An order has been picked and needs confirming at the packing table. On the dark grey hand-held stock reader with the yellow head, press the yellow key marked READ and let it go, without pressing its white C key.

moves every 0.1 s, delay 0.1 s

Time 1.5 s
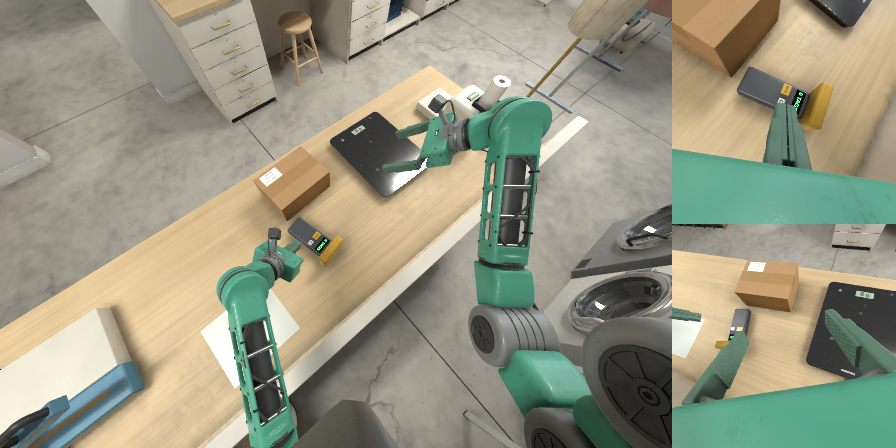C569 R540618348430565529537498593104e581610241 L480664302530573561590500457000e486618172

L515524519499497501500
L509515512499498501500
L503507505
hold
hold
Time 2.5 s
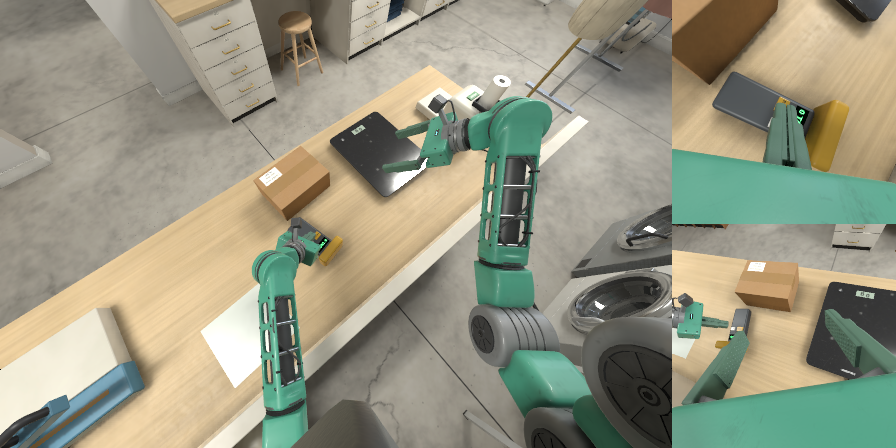C569 R540618348430565529537498593104e581610241 L487677313527575561591500459000e485618182

L505518512
L503515506
L501512502
L501510500
L500509500
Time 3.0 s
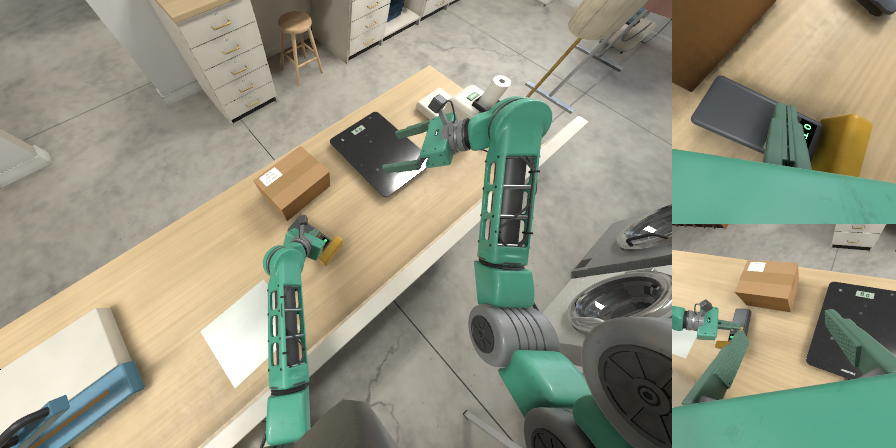C569 R540618348430565529537498593104e581610241 L488685317527575561591500460000e485619187

L499509498
L499506498
hold
hold
L500493499
L500480499499500500540
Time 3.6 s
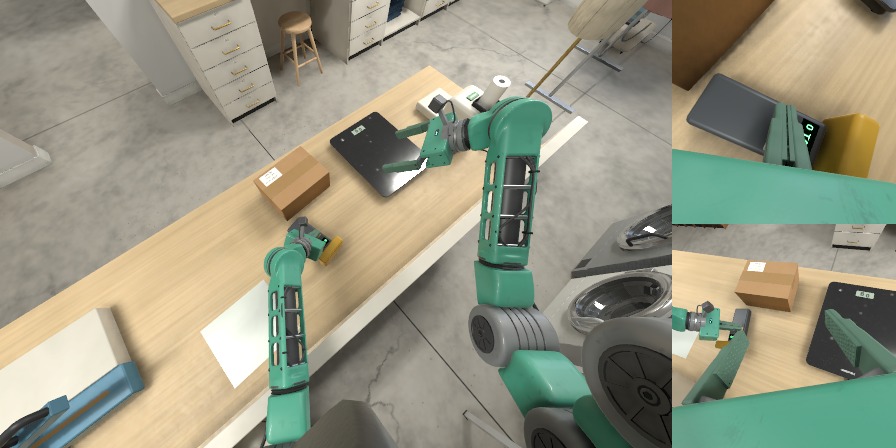C569 R540618348430565529537498593104e581610241 L488686317527574561591500460000e485619186

L498465494500500500540
L495454489500500500540
L492452483500500500540e501498481
L490451480500500500540e501498480
L489453477500500500540e501497481
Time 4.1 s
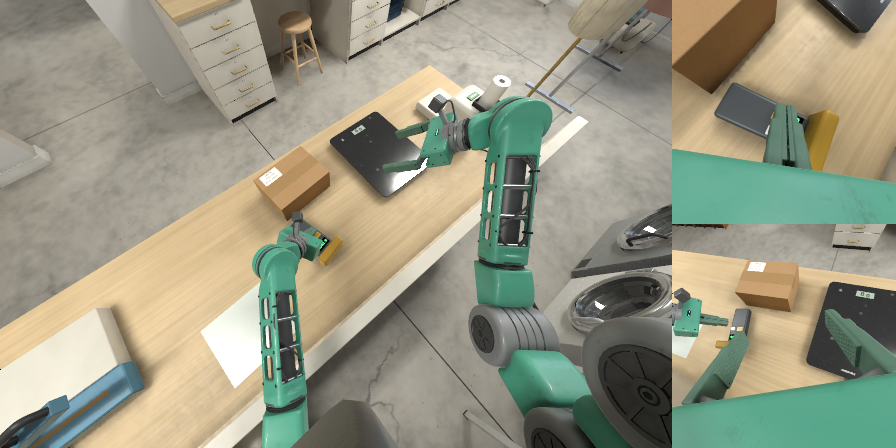C569 R540618348430565529537498593104e581610241 L486665311527574561592500460005e486617178

L490453478500500500540
L491461480499500500540
L493469484499500500540
L496483491500501500540
L498493497500501500540
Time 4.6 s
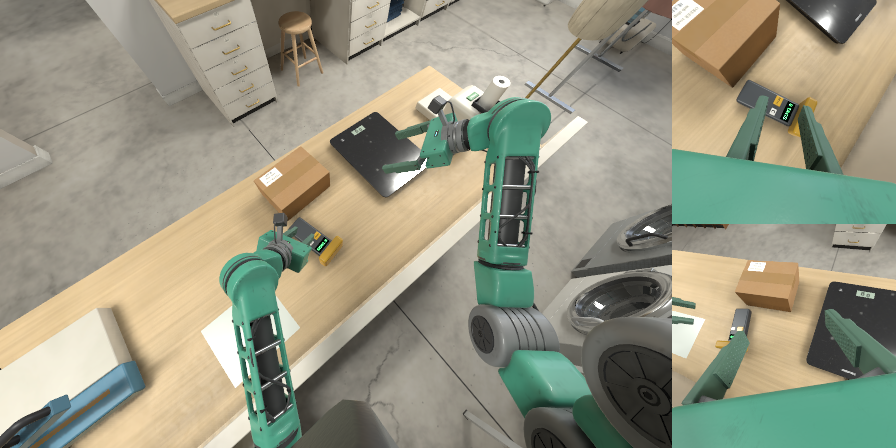C569 R540618348430565529537498593104e581610241 L482645301527574561592500460049e486615172

L500500500500500500540
L500500501500500500540
L501501500500500500532
L500500500
hold
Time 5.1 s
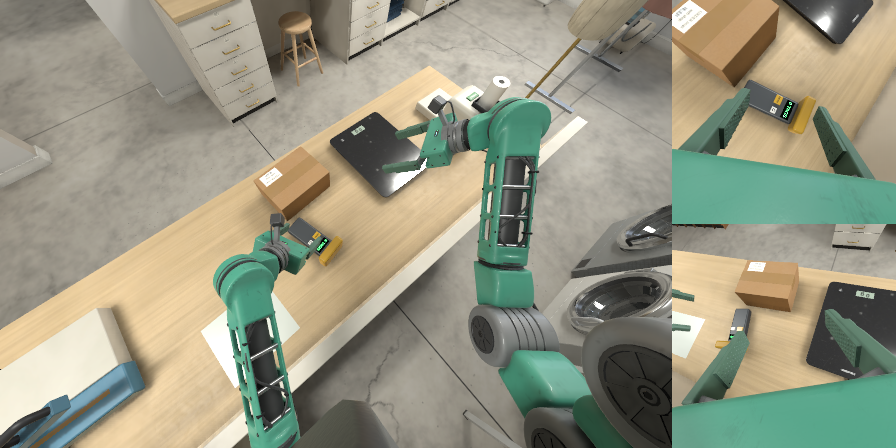C569 R539618348430565529537498593104e581610241 L481645301527574561591500460094e486615172

hold
hold
hold
hold
hold
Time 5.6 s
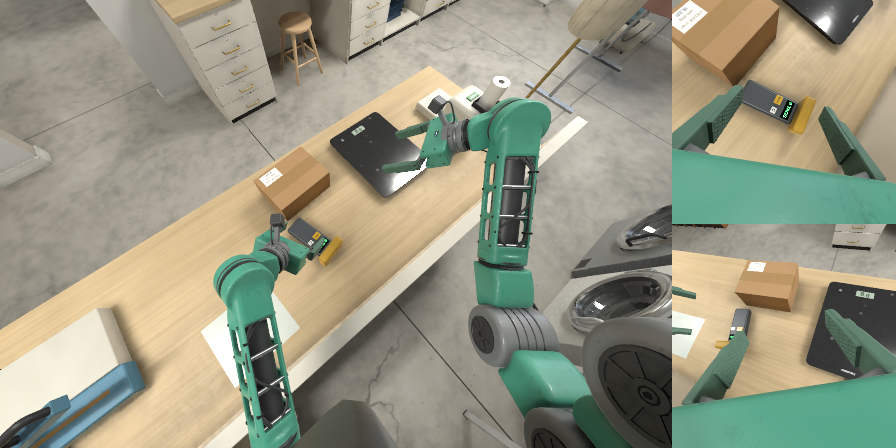C569 R540618348430565529537498593104e581610241 L481645301527574561591500460104e486615172

hold
hold
hold
hold
hold
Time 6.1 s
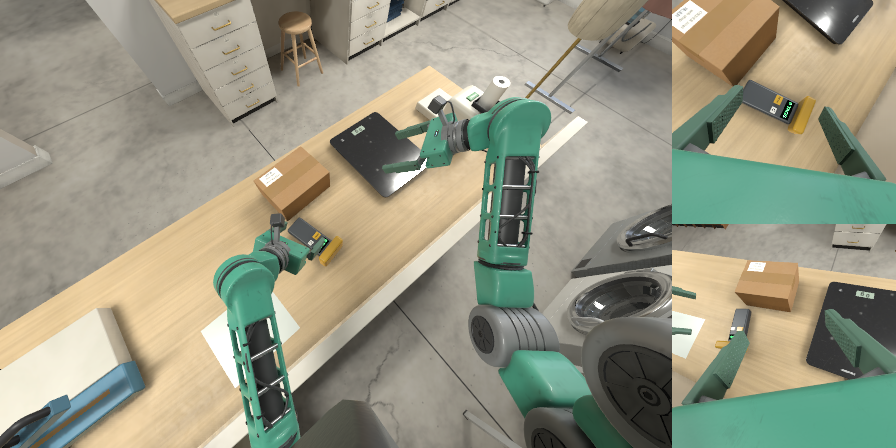C569 R540618348430565529537498593104e581610241 L481645301527574561591500460104e486615172

done
